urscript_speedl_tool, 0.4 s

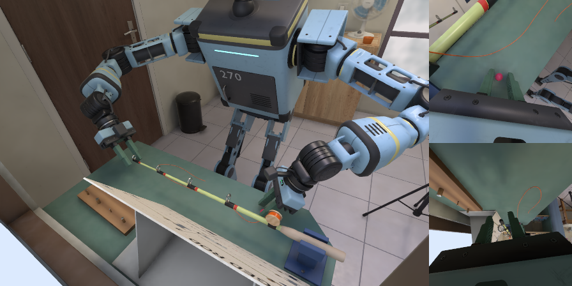R -288 477 545, 52 70 -49, 51 21 83, 32. L 110 537 389, -53 85 3, 7 1 100, 28. Base. Camera 562, -3 61 79, 100 5 0

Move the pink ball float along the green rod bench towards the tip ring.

speedl(in_tool([-0.007, -0.030, -0.135, 0.00, 0.00, 0.00]), a=5) # right
rq_move(180) # right
speedl(in_tool([-0.003, 0.002, 0.022, 0.00, 0.00, 0.00]), a=5) # left
rq_move(191) # left
set_base([0.000, 0.000, 0.000])
